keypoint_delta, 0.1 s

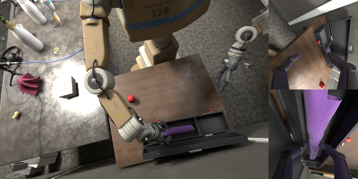R 71 760 11, 51 86 -2, -19 13 97, 29, tips 0 -22 146, 0 24 147. L 332 691 236, -24 72 -65, -23 -69 -68, 80, tips 0 48 146, 0 -48 146. Base. Camera 797, -13 94 31, 99 14 0

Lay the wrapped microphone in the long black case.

R499470502501497491499500506t500500500i500508501 L499499501500498496502504502t500500500i500501501
